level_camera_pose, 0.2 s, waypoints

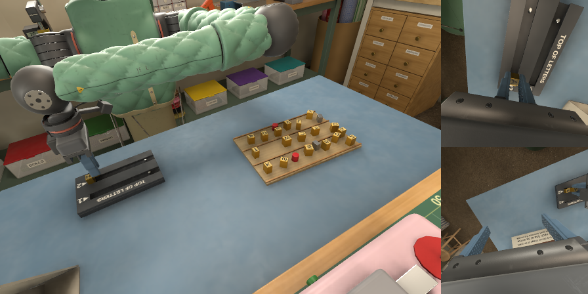R -592 168 295, 0 100 0, 93 0 36, 110. L -341 384 386, 0 100 0, 47 0 -88, 17. Camera 442, -6 66 75, 100 8 0
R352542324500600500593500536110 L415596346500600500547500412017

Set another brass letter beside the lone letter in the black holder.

L415599346500600500547500412010
